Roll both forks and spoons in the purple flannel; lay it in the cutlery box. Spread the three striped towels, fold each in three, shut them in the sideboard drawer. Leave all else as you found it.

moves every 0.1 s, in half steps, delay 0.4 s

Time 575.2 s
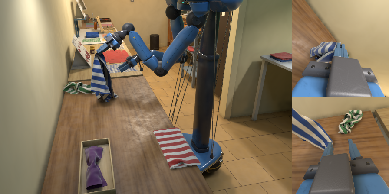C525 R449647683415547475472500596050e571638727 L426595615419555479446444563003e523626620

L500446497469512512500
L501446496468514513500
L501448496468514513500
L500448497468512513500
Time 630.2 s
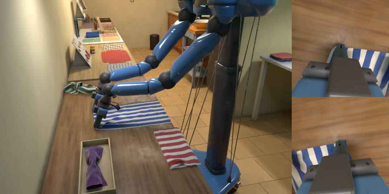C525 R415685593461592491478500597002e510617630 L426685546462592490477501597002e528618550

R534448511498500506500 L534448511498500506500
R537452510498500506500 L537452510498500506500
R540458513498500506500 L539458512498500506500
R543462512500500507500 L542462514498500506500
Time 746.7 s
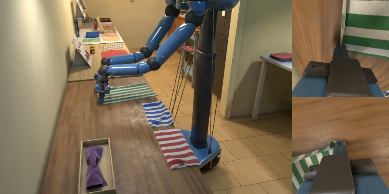C525 R402685678460591492480500598002e499622712 L421686622480598496596521519006e512618626

hold
hold
hold
hold
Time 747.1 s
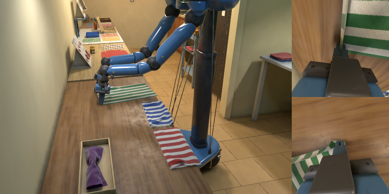C525 R402685678460591492480500598002e499622712 L421686621480598496596521519006e512618626

hold
hold
hold
hold
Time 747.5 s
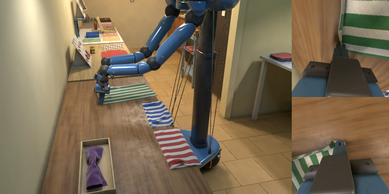C525 R402685678460591492480500598002e499622712 L421686622480598496596521519006e512618626

hold
hold
hold
hold
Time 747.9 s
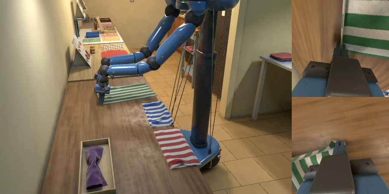C525 R402685678460591492480500598002e499622712 L421686622480598496596520519006e511617626

hold
hold
hold
hold
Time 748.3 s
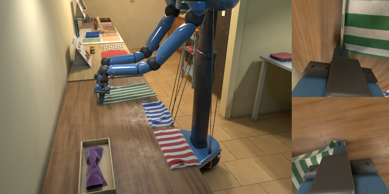C525 R402685678460591492480500598002e499622712 L421686621480598496596521519006e512618626

hold
hold
hold
hold
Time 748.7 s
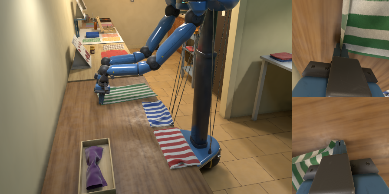C525 R402685678460591492480500598002e499622712 L421686622480598496596521519006e512618626

hold
hold
L494500501501500506500
hold
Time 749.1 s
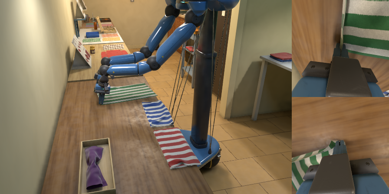C525 R402685678460591492480500598002e499622712 L421686622480598496596521519006e512618626

R500504500500500500500
L500500500
hold
hold
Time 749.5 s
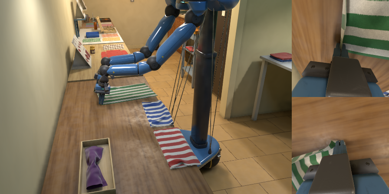C525 R402685678460591492480500598002e499622712 L421686622479598496596521519006e512618626

hold
hold
hold
hold
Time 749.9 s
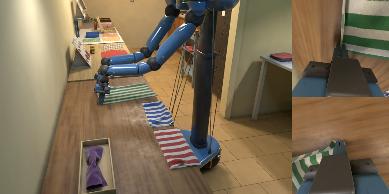C525 R402685678460591492480500598002e499622712 L421686622479598496596521519006e512618626

hold
hold
hold
hold
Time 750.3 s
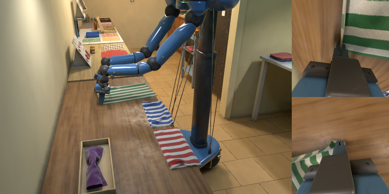C525 R402685678460591492480500598002e499622712 L421686622479598496596521519006e512618626

hold
hold
hold
hold
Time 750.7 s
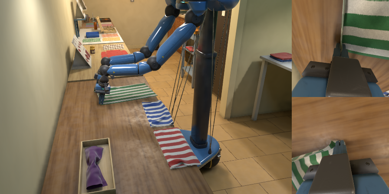C525 R402685678460591492480500598002e499622712 L421686622479598496596521519006e512618626

hold
hold
L498500499500500500500
hold
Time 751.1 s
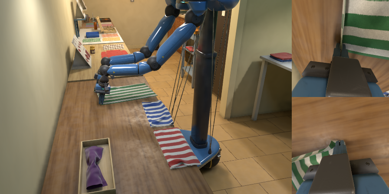C525 R402685678460591492480500598002e499622712 L421686622479598496596521519006e512618626

hold
hold
hold
hold
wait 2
